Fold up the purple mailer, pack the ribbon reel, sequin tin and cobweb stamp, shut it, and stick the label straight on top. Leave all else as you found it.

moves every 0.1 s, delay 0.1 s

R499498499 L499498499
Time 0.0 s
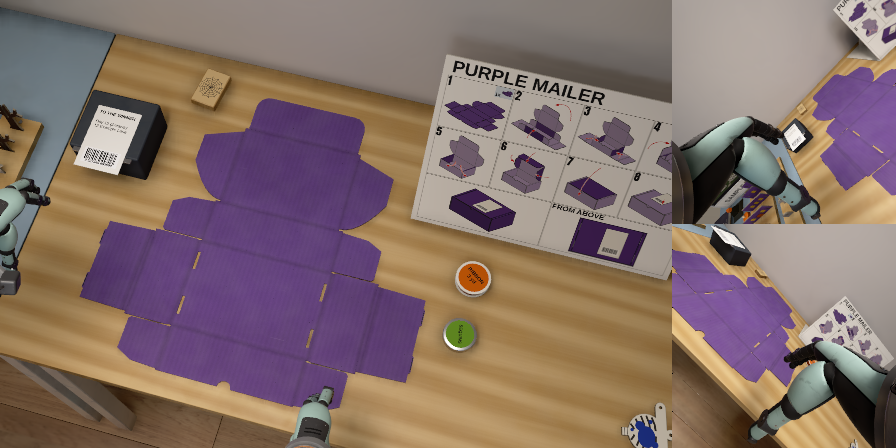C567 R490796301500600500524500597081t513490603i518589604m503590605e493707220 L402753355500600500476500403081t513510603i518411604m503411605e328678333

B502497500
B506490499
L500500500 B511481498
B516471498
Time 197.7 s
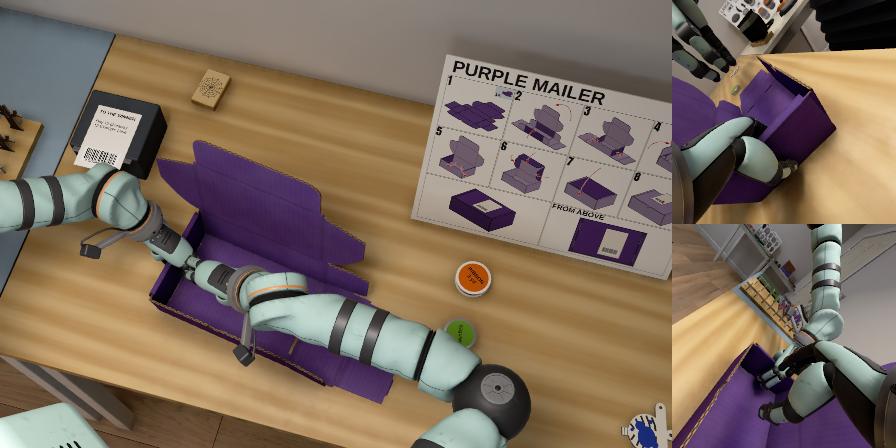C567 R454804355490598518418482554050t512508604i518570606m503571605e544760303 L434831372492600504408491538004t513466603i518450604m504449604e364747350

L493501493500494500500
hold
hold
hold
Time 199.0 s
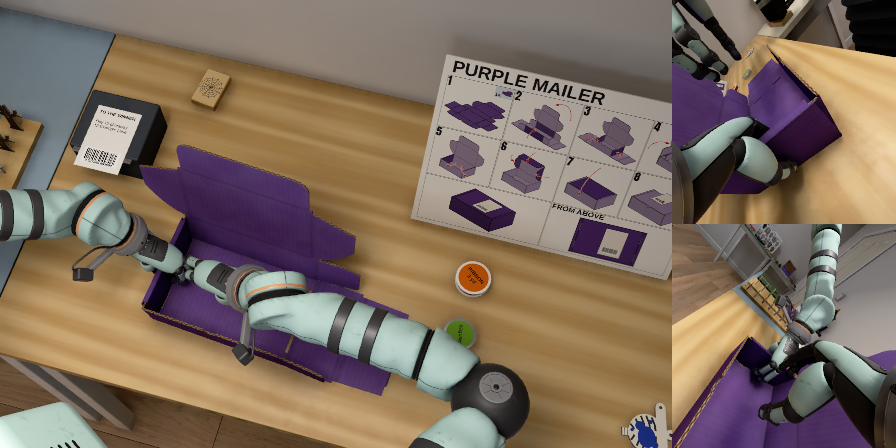C567 R454804355490598517418482554050t512508604i518570606m503571605e543760303 L431831370491600502401491515005t511467603i518451603m504449604e359741349

hold
hold
L500499499
hold
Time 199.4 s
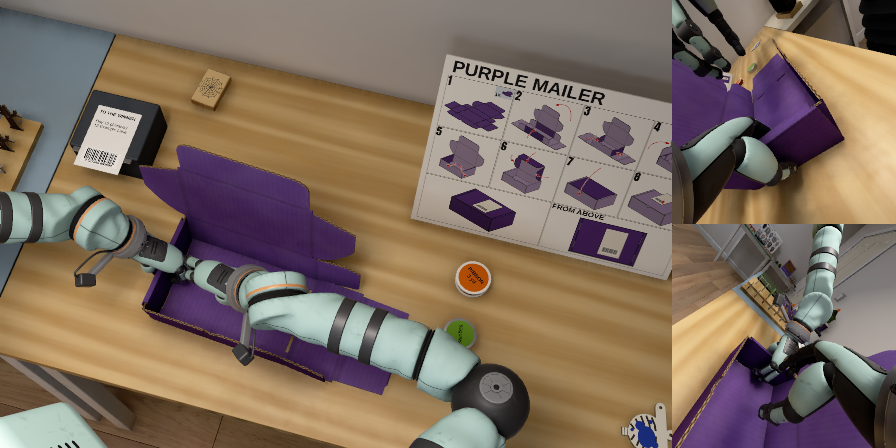C567 R454804355490598517418482554050t512508604i518570606m503571605e543760303 L431831369492600501401492511005t511467603i518452603m504448604e359741349

L500499499
hold
R501499498 Lt506482492i499508497
R510498491499501501500 Lt503492497i500503499m500503499
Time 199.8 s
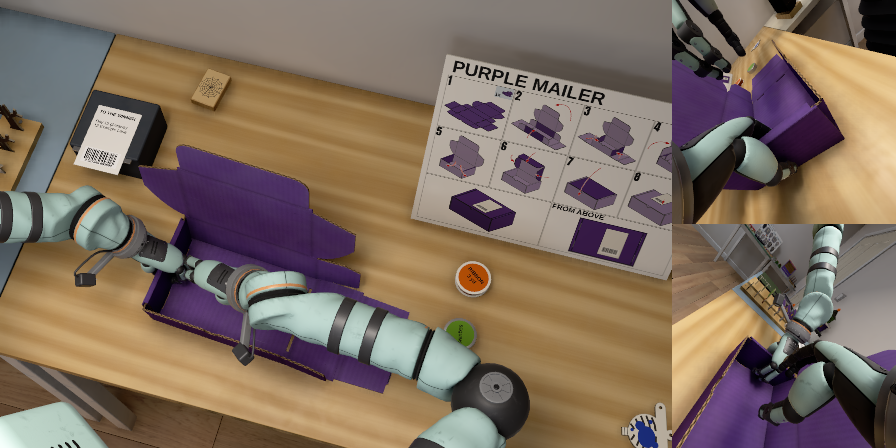C567 R454804355490598517418482554050t512508604i518570606m503571605e544760303 L431831369492600501401492511005t511467603i518452603m504448604e359741349

R522497482497502501500 Lt500501500i500499500m500499500
R529497477496503501500 Lt500501500
R530497475496503501500 Lt500501500i500498500m500498500
R530497475495503500500 Lt500502500i500498500m500498500
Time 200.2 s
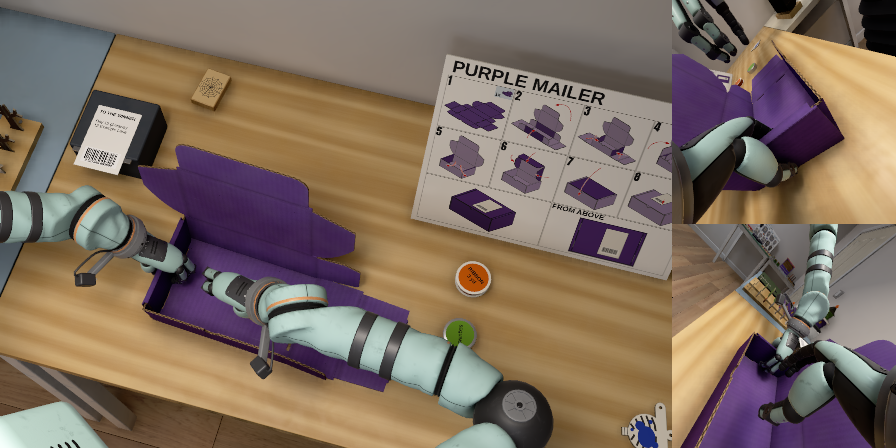C567 R464803347489598514420483557050t512508604i518570606m503571606e554757292 L431831369492600501401492511008t511469603i518450603m505447604e359741349

R528497477495503500500 L500498499t500505500i500495500m500495500
R518498484 L499488498500503500500t501515500i500487501m500489500
R507499493 L498475497499508499500t502519501i500482502m499484501
L498468498499510498500t501521501i500479502m499482501
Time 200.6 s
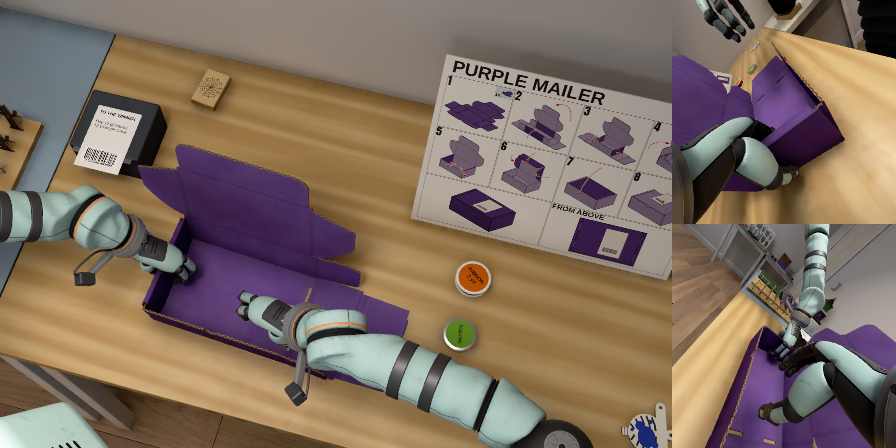C567 R473803339489599509422485561050t512508604i518570606m503571606e560754285 L431829369492600502401491513019t511475604i518445604m505442604e359740349

L499467498500510499500t501520501i500480501m499481501
L500467497500510499500t500518500i500482499m500481500
L503468497500509497500t501517499i500487499m500485500
L512475496501505495500i500492498
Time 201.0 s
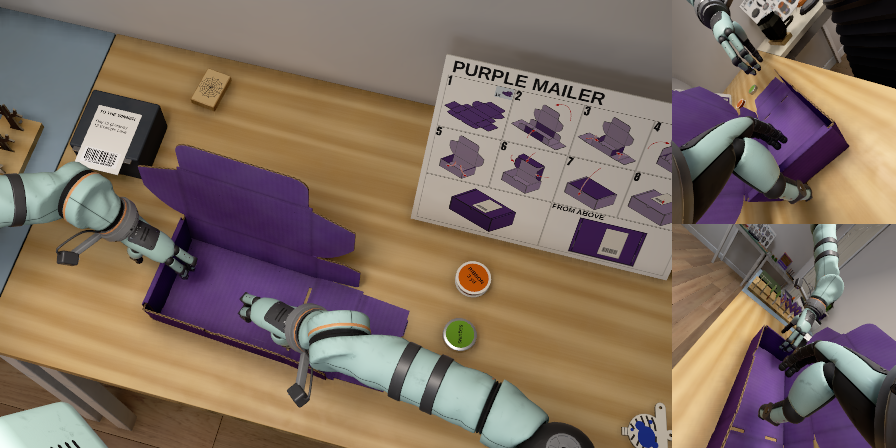C567 R474803339489599509422486561050t512508604i518570606m503571606e560753284 L431815369494600503404494528068t512499605i518419606m504419606e355735347

L522485495503500493500i500496499
L519492496503498494500
hold
L501498498
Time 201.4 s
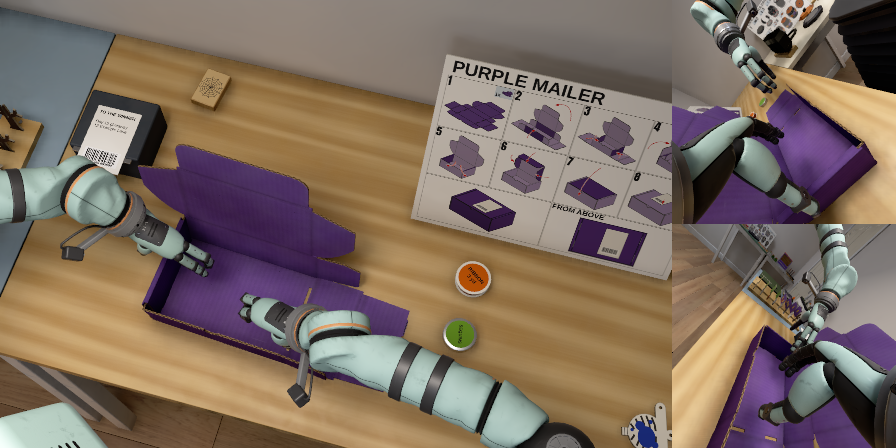C567 R474803339489599509422486561050t512508604i518570606m503571606e560753284 L438808367503600506405501531081t513510603i518411604m504410605e356733347

hold
hold
hold
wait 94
B498507495
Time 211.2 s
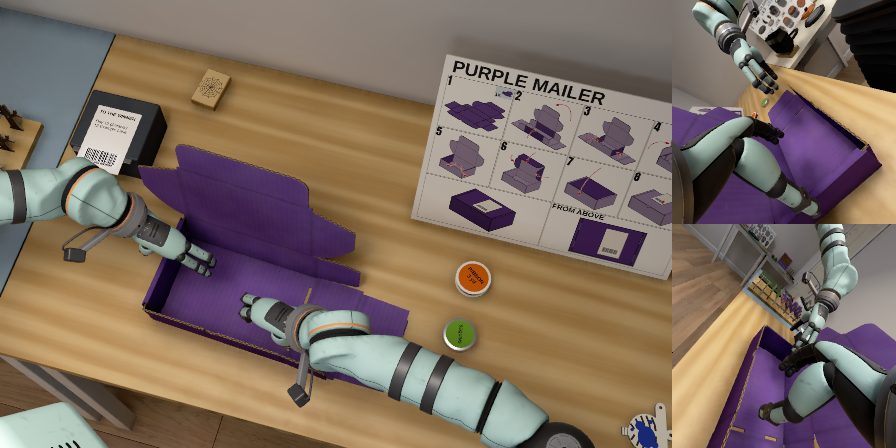C567 R474803339489599509422486561050t512508604i518570606m503571606e560753284 L439807367503600506405501531081t513510603i518411604m504410605e356733347

B493520486
B489530478
B489532476
B492525482
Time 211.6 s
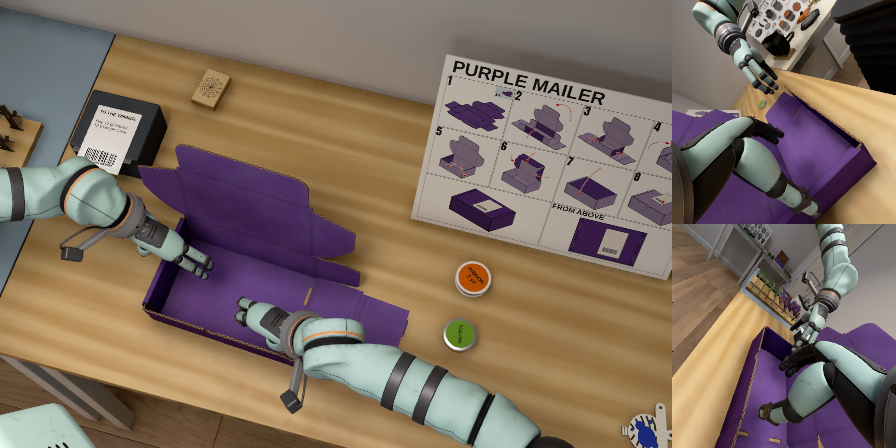C567 R471803337489599509424485564050t512508604i518570606m503571606e553753279 L436808366503600506406501534081t513510603i518411604m504410605e351733349

hold
hold
hold
hold
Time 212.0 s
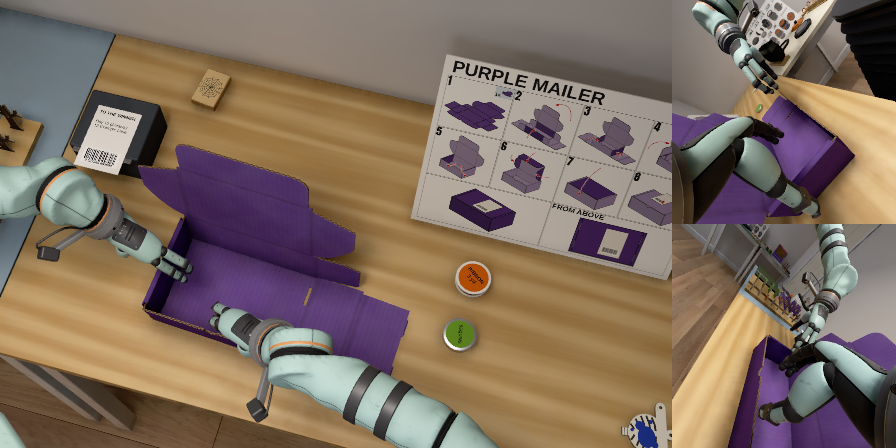C567 R465803335490599510426486566050t512508604i518570606m503571606e548753274 L431808366504600506407502537081t513510603i518411604m504410605e349733351

hold
hold
hold
hold
